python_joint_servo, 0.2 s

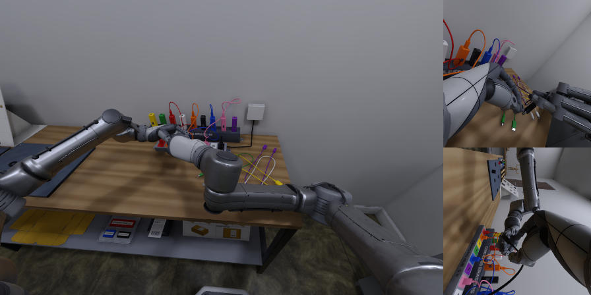R joints 51 18 -68 124 -9 -64 4, 543 164 195, 88 17 -45, -3 95 30, 20, tips 14 25 135, 17 76 136, 6 47 80, -11 44 71. L joints 35 63 -29 105 131 -51 16, 572 173 160, -47 -82 -34, -87 50 -1, 0, tips 19 -44 122, 20 -58 122, 7 -47 71, -11 -45 63. Torso joints 651. Base. Head 4 42. Camera 138 8 556, 74 5 -67, 7 -100 0
right.servo_j([0.897, 0.312, -1.185, 2.157, -0.163, -1.117, 0.071])
right.gripper.move(0.020)
right.move_thumb(0.014, 0.025, 0.135)
right.move_index(0.017, 0.076, 0.136)
right.move_middle(0.006, 0.047, 0.080)
right.move_ring(-0.011, 0.044, 0.071)
left.servo_j([0.616, 1.093, -0.511, 1.829, 2.295, -0.885, 0.282])
left.gripper.move(0.000)
left.move_thumb(0.019, -0.044, 0.122)
left.move_index(0.020, -0.058, 0.122)
left.move_middle(0.007, -0.047, 0.071)
left.move_ring(-0.011, -0.045, 0.063)
torso.move(0.651)
base.move(0.000, 0.000, 0.000)
head.move(0.074, 0.737)

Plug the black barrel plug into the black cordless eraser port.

right.servo_j([0.900, 0.305, -1.192, 2.207, -0.165, -1.176, 0.066])
right.move_index(0.016, 0.076, 0.136)
left.move_thumb(0.019, -0.046, 0.121)
left.move_index(0.020, -0.057, 0.123)
left.move_middle(0.006, -0.047, 0.073)
left.move_ring(-0.011, -0.045, 0.064)
head.move(0.073, 0.737)
